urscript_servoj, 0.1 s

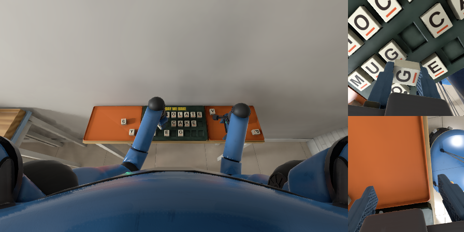R joints 15 -3 115 1 -112 75, 398 -297 74, 0 1 -100, -100 0 0, 94. L joints -21 5 105 0 -110 -28, 435 80 69, 0 0 -100, -76 -65 0, 37. Torso joints 754. Base. Head 0 62. Camera 95 0 821, 47 0 -88, 0 -100 0
servoj([0.2579, -0.0501, 1.9994, 0.0105, -1.9478, 1.3142]) # right
rq_move(0) # right
servoj([-0.3669, 0.0870, 1.8266, -0.0018, -1.9143, -0.4914]) # left
rq_move(155) # left
set_torso([0.754])
set_base([0.000, 0.000, 0.0000])
set_head([-0.0009, 1.0822])

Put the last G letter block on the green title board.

servoj([0.3560, -0.0412, 2.0081, 0.0044, -1.9664, 1.2144]) # right
servoj([-0.4871, 0.0847, 1.8289, -0.0025, -1.9132, -0.7421]) # left
rq_move(255) # left
set_base([0.000, 0.000, -0.0001])
